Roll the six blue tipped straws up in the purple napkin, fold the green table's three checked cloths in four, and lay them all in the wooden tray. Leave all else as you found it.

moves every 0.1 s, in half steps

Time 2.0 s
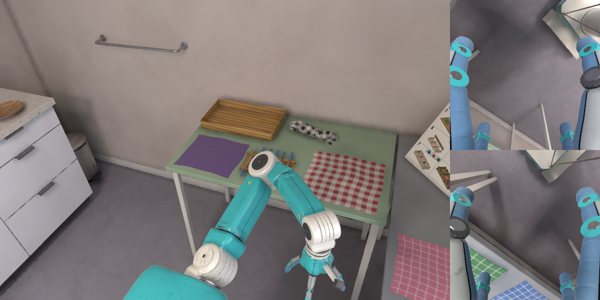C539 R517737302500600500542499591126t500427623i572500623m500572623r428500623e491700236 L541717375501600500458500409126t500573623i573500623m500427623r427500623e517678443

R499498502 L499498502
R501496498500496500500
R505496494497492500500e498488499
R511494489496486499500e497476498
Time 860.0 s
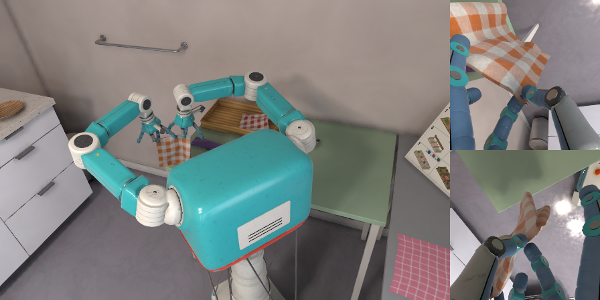C539 R440714551485598516479513403000t500494624i575500622m500508623r425500622e519668559 L412714548509598518496519402000t500504623i576500622m500491623r415500617e371666476

L502498504 B551548398
B553544396
B553540397
B552536400
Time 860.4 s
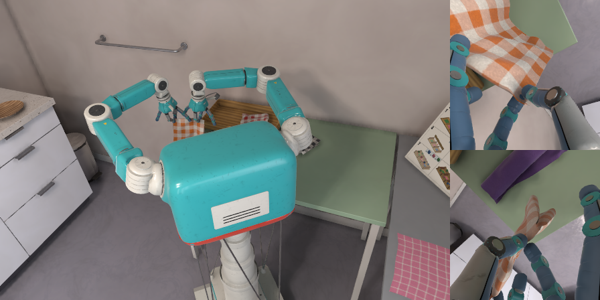C539 R455714581489598519457512410000t500494624i575500622m500508623r425500622e534668570 L427715584513598516474519405000t500504623i576500622m500491623r415500617e371666522

L501498498 B550532405
B547529411
B543525418
B535523428
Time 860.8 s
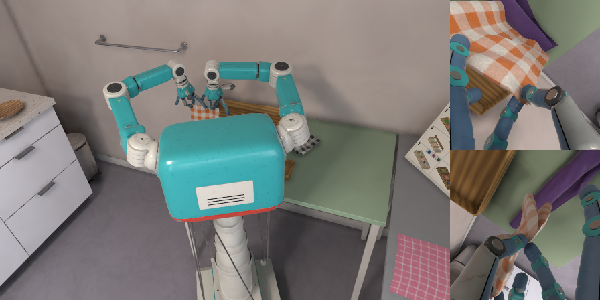C539 R472715603493598520441512420000t500494624i575500622m500508623r425500622e547668577 L445715611515598513456518412000t500504623i576500622m500491623r415500617e378666561

B529521439
B521519451
B511518462
L499496494
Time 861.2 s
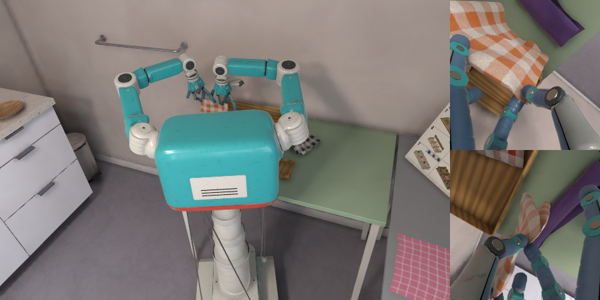C539 R483715610495598521433512427000t500494624i575500622m500507623r425500622e555668576 L457715622517598511447518417000t500504623i576500622m500491623r415500617e385666578

R501494496500500500500
L494496498
R497498500
hold
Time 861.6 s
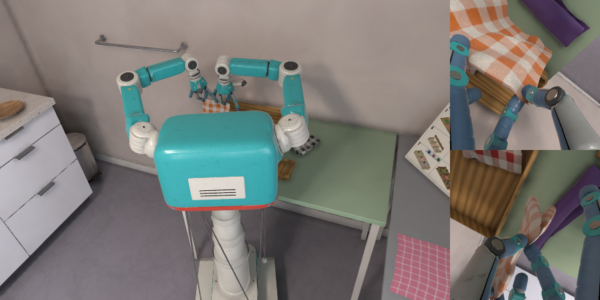C539 R484714610496598521432512428000t500494624i575500622m500507623r425500622e555668575 L458715621517598511446519418000t500504623i576500622m500491623r415500617e386666579

hold
hold
hold
hold
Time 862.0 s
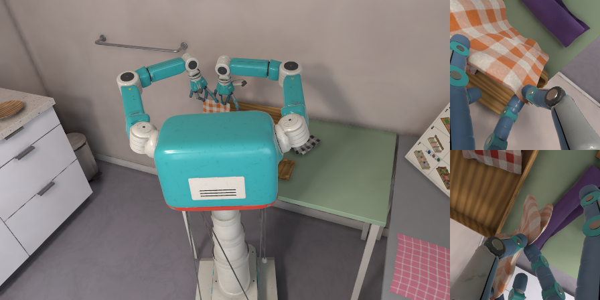C539 R484714609496598521432512428000t500494624i575500622m500507623r425500622e555668575 L458715621517598511446519418000t500504623i576500622m500491623r415500617e386666579

B500500500
hold
hold
hold
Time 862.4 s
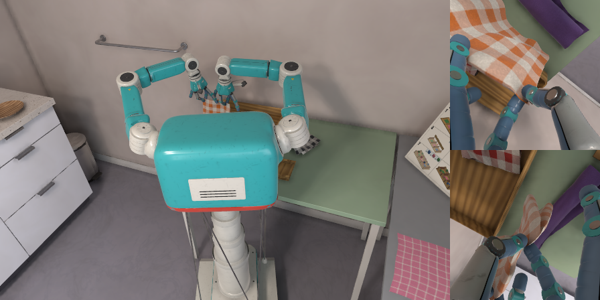C539 R484714608496598521432512428000t500494624i575500622m500507623r425500622e555668574 L458714620517598511446519418000t500504623i576500622m500491623r415500617e386666579

hold
hold
hold
hold
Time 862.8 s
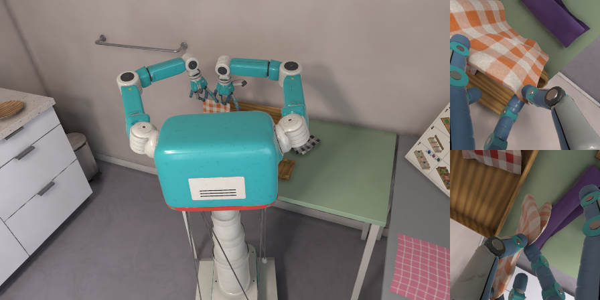C539 R484714609496598521432512428000t500494624i575500622m500507623r425500622e555668575 L458715621517598511446519418000t500504623i576500622m500491623r415500617e386666579

hold
hold
hold
hold
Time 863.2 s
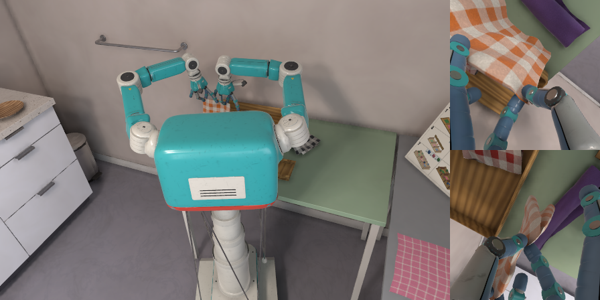C539 R484714609496598521432512428000t500494624i575500622m500507623r425500622e555668575 L458715621517598511446519418000t500504623i576500622m500491623r415500617e386666579

hold
hold
hold
hold
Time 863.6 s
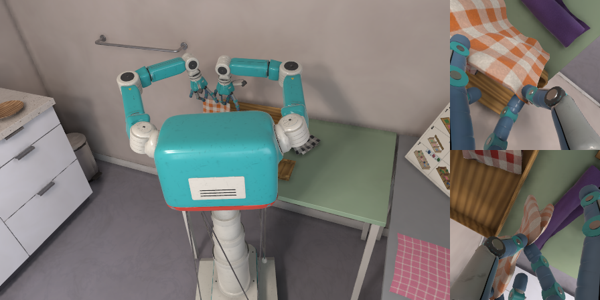C539 R484714609496598521432512428000t500494624i575500622m500507623r425500622e555668575 L458715621517598511446519418000t500504623i576500622m500491623r415500617e386666579

hold
hold
hold
hold
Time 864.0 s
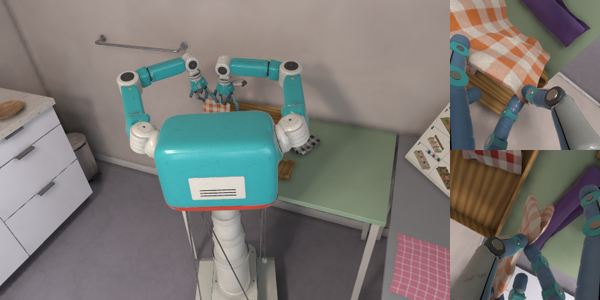C539 R484714609496598521432512428000t500494624i575500622m500507623r425500622e555668575 L458715621517598511446519418000t500504623i576500622m500491623r415500617e386666579

hold
hold
hold
hold
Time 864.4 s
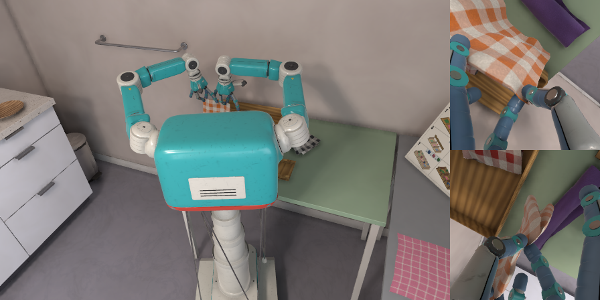C539 R484714609496598521432512428000t500494624i575500622m500507623r425500622e555668575 L458715621517598511446519418000t500504623i576500622m500491623r415500617e386666579

hold
hold
hold
hold
